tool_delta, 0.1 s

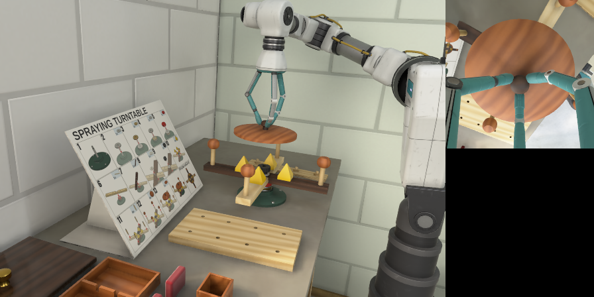R 138 240 1023, -1 100 1, 93 1 -38, 22, tips 0 -17 198, 15 8 198, -16 9 199. Base. Camera 1270, 2 30 95, 100 -5 0

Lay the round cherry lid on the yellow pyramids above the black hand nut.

R493509541499499500485t500513496i483489493m520490492 B500500500
